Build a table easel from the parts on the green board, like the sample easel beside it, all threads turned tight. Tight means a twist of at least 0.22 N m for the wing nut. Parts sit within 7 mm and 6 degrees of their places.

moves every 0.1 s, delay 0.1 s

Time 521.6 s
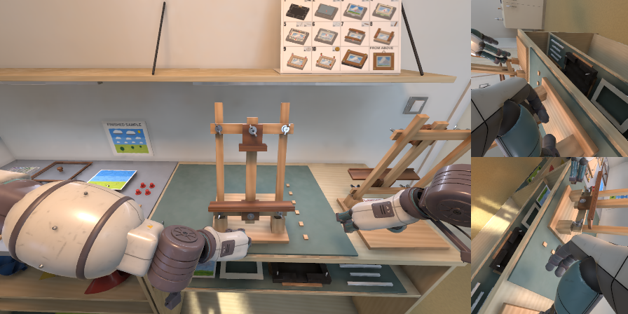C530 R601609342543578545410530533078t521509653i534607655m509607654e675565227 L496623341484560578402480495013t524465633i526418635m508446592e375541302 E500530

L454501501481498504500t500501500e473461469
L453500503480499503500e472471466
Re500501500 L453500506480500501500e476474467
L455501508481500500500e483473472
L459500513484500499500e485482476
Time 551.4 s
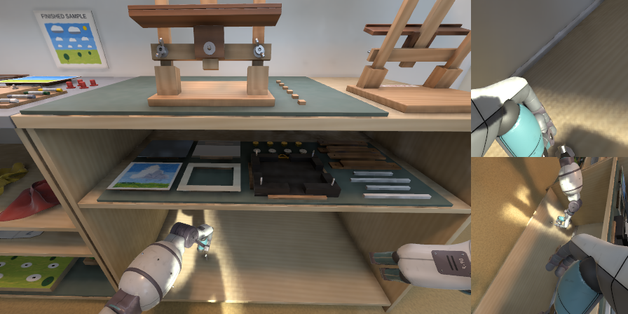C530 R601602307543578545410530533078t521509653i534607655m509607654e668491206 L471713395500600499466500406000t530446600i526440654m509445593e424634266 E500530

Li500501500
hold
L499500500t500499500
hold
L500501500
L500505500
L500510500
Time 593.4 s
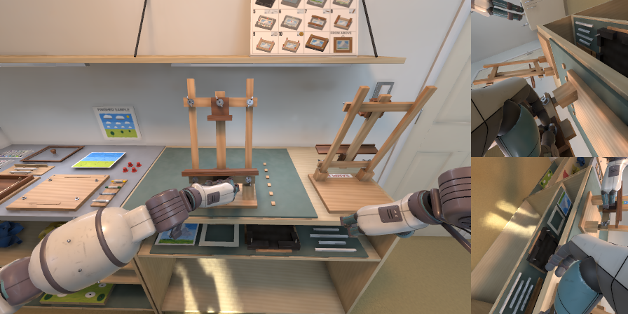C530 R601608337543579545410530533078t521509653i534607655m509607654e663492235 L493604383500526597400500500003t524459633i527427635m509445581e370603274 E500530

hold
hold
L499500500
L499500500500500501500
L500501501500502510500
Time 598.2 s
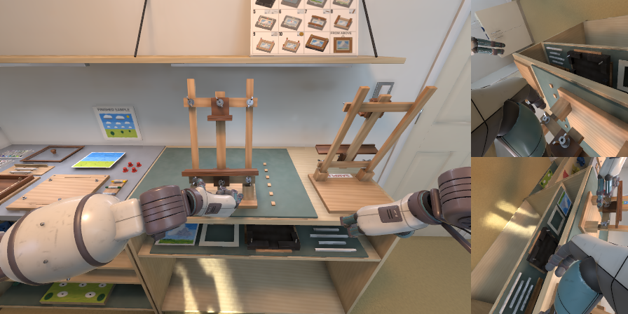C530 R601608337543579545410530533078t521509653i534607655m509607654e663492235 L493601368500526597407465509085t522513652i522371653m509446592e365584280 E500530

hold
hold
L498496496499500495500t500499501i500502501
L496491492497500490500t499495501i499505501
L493485492495500486500t499492501i499508501
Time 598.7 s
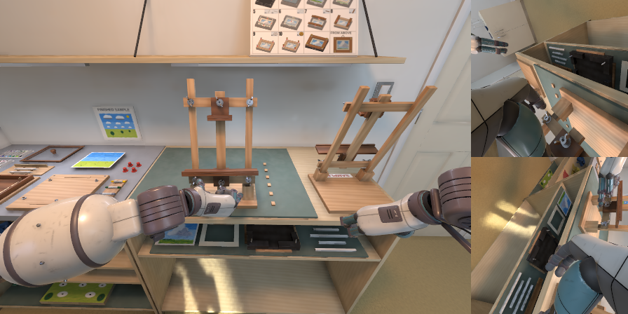C530 R601608337543579545410530533078t521509653i534607655m509607654e663492235 L493600367501527596405469510084t522513652i522373654m509446592e364584279 E500530

L490479494494499484500t500490501i500510501
L488476496494499482500t500488500i500510500
L488476499494499482500t500491500i500510500
L487477501494499482500i500510500
L487477503494499482500t500498498i500511500
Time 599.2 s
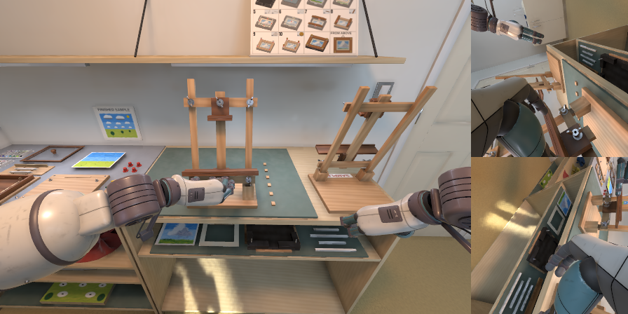C530 R601608338543579545410530533078t521509653i534607655m509607654e663493235 L488589364509536593400501510060t521497654i521388655m509446592e356582270 E500530

L487479503494498482500t500495500i500511500
L487481504494498482500t500492500i500511500
L488482505493498482500t500490500i500511500
L488484506493498483500t500489500i501510500
L488485507493497483500t500489500i500505500
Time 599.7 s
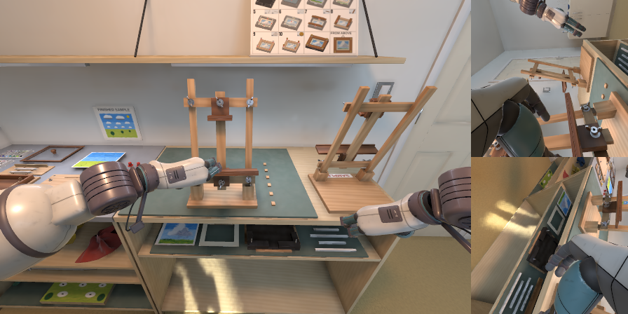C530 R601608338543579545410530533078t521509653i534607655m509607654e663492235 L482578366519544588406534504043t521489653i521406655m509446592e351581262 E500530

L489486507493497483500t500489500i500504500
L489488507493497483500t500490500i500502500
L489489507493497483500t500495500i501509499m500500499
L489490508493497483500t500501500i500501500m500500501
L489490509492497483500t500499500i500499500m500500501
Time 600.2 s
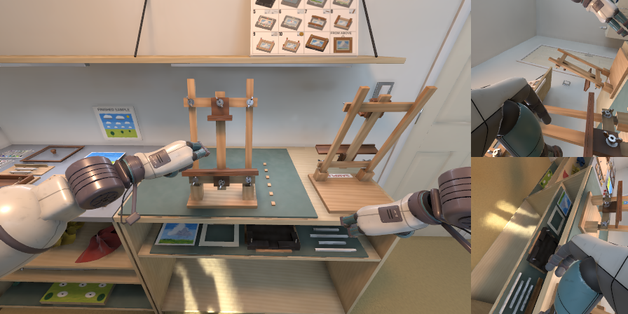C530 R601608337543579545410530533078t521509653i534607655m509607654e663492235 L476571369529548583421561492025t521475653i522414654m509446592e350585257 E500530

L489491509492497483500t500498500
L490491508492497483500
L490493509492497483500
L489493509491497483500
L490494509491498483500
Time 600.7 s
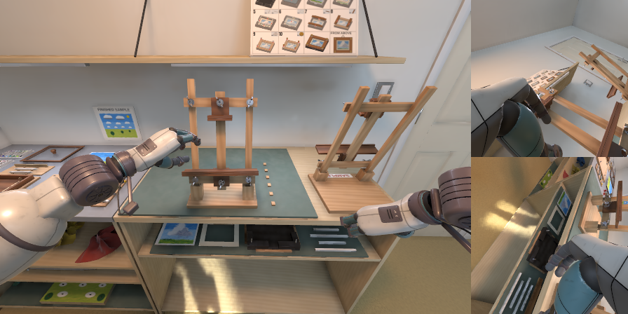C530 R601608338543579545410530533078t521509653i534607655m509607654e663492235 L471567374541550576445580477025t521474653i522411655m509446593e354595254 E500530

L490494509491498484500
L490495510491497484500
L490494510491497484500
L491495509490498484500
L490495509490498485500
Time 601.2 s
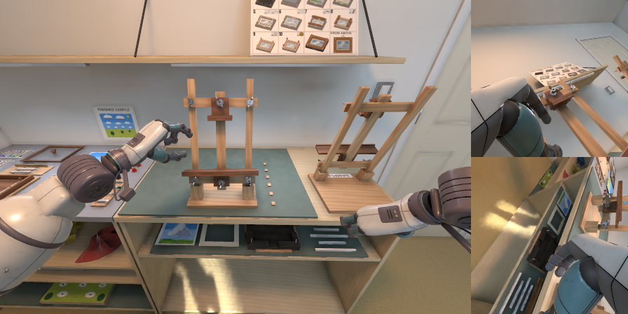C530 R601608337543579545410530533078t521509653i534607655m509607654e663492235 L466563378554549569472587460025t521474653i522411655m509446593e360606253 E500530

L490496510489498485500
L490496510489498484500
L490497510489499484500
L491498510489499485500
L491497511489499486500
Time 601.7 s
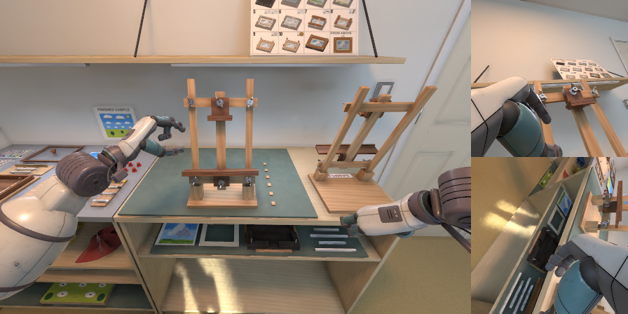C530 R601608337543579545410530533078t521509653i534607655m509607654e663492235 L461561383566545560498581442025t521474653i522411655m509446593e367615254 E500530

L490498511488500486500
L491498511488500486500
L491498511488500486500
L491500511487501486500
L490500511487502486500
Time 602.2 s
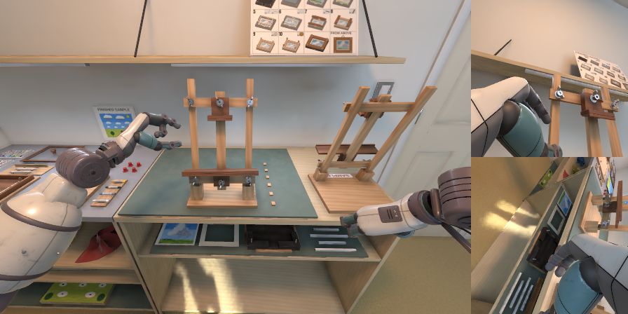C530 R601608337543578545410530533078t521509653i534607655m509607654e663492235 L457560389578538550517564425025t521474653i522411655m509446593e373620257 E500530

L491501511487502486500
L492501511487502487500
L492502512487503487500
L491503513487503488500
L492505513486504488500
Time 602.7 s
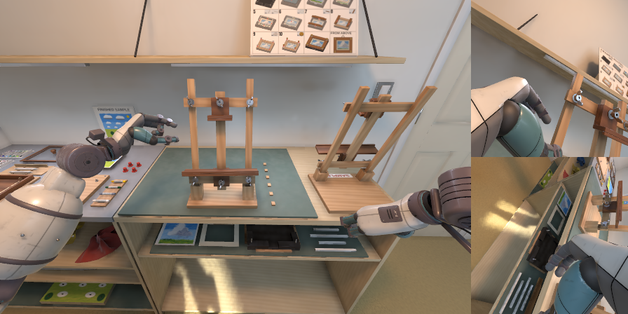C530 R601608338543578545410530533078t521509653i534607655m509607654e663492236 L452560394589528537525538411025t521474653i522411655m509446593e376620261 E500530

L492505512486504488500
L493506513486505489500
L494507513486506489500
L496507513486507490500
L498509513485507490500
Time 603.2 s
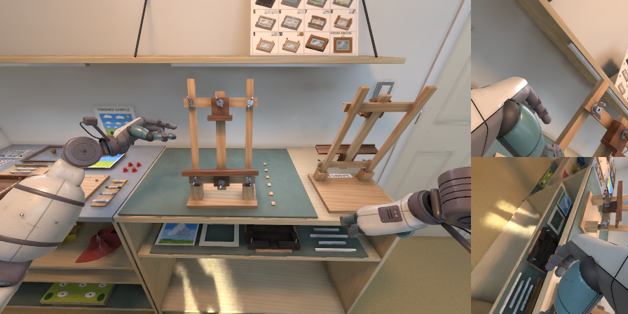C530 R601608338543578545410530533078t521509653i534607655m509607654e663492236 L449563400596516522521508403025t521474653i522411655m509446593e378618267 E500530

L501508512485507491500
L504509511486508491500
L508507510487509492500
L512506508489508494500
L512503505492506496500
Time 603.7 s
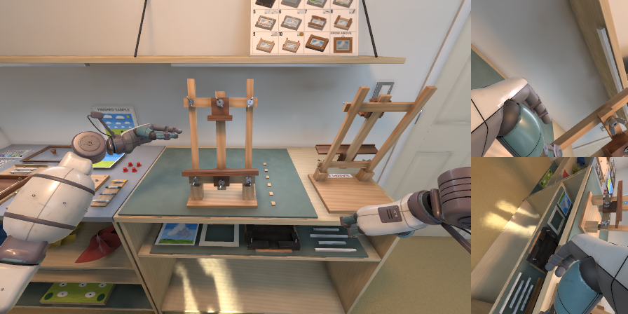C530 R601608337543578545410530533078t521509653i534607655m509607654e663492236 L451566406600503504505481402025t521474653i522411655m509446593e382615275 E500530

L511502502494504498500
L506500500497502499500
L502500500
hold
hold
L510500500
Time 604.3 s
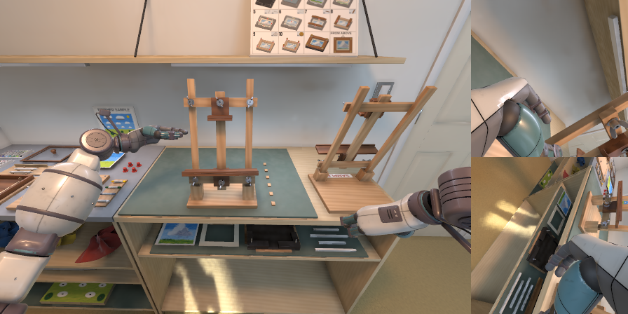C530 R601608338543578545410530533078t521509653i534607655m509607654e663492236 L455567406600500499499474404025t521474653i522411655m509446593e385614279 E500530

L520500500
L521501500
L516500500
L512500500
L510500500
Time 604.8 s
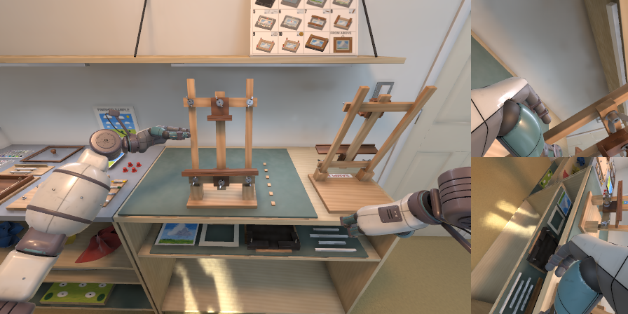C530 R601608337543579545410530533078t521509653i534607655m509607654e663492235 L463567406600500499499474404025t521474653i522411655m509446593e388615281 E500530

L506500500
hold
hold
hold
Lt500496500i500503500
Lt500495500i500504500
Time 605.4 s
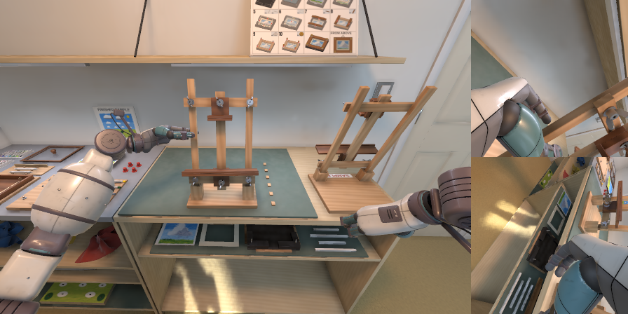C530 R601608337543579545410530533078t521509653i534607655m509607654e663492235 L466567406600500499499474404024t522473653i522411655m509446593e389615281 E500530

Lt500495500i500504500
Lt500496500i501505500
Lt500496500i501505500
Lt500496500
Lt499496500i500504500
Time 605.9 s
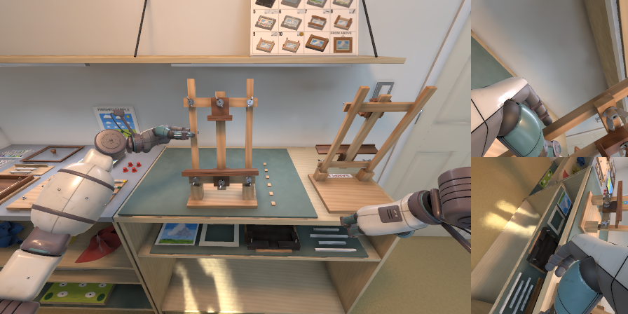C530 R601608337543579545410530533078t521509653i534607655m509607654e663492235 L466567406600500499499474404015t522467653i523418655m509446593e389615281 E500530

Lt500496500i500504500
Lt500496500i500504500
Lt500496500i500504500
Lt500496500i501504500
Lt500496500i501504500
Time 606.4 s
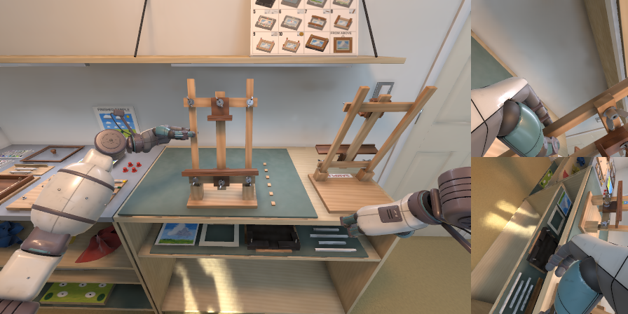C530 R601608337543579545410530533078t521509653i534607655m509607654e663492235 L466567406600500499499474404006t522461653i524423655m509446593e389615281 E500530

Lt500496500i500499500
Lt500498500
Lt500493498i501509498m500500498
Lt502484495i503518495m500501496
Lt502478491i504524491
